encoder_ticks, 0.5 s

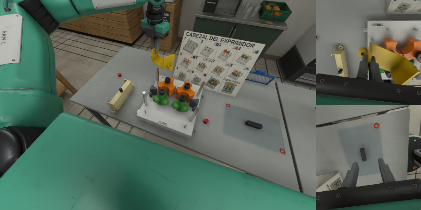R joints 123 80 -109 115 -80 100 -51, 459 -450 1066, 0 0 -100, -100 7 0, 44. L joints 109 39 -99 96 105 -92 41, 605 196 1082, 0 1 -100, -25 -97 -1, 4. Torso joints 610. Base. Camera 121 21 1387, 51 17 -84, 32 -95 0
3443,2963,810,3361,1142,3183,1465,44,3293,2497,922,3137,3241,999,2516,4,610,0,0,2048

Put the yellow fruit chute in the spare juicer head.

3444,2963,810,3361,1143,3184,1466,44,3236,2354,893,3044,3218,1074,2802,0,609,0,0,2048
